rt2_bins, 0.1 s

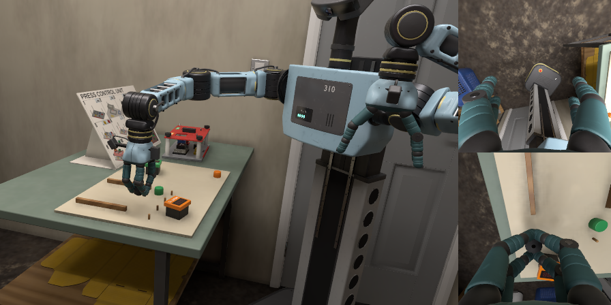R 586 -163 880, 0 0 -100, -78 -62 0, 0, tips 19 -3 130, 19 3 130, -19 1 130, -19 -5 131. L 301 301 1091, 0 0 -100, 48 -88 0, 112, tips 19 66 131, 19 -66 131, -19 -66 131, -19 66 131. Base. Camera 894 606 1237, -59 -76 -28, -80 59 9

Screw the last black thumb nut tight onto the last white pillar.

0 128 128 128 128 128 128 255 128 128 128 128 127 127 128 128 127 128 129 127 128 128 128 128 128 128 0 128 128 128 128 128 128 128 128 128 128 128 128 128 128 128
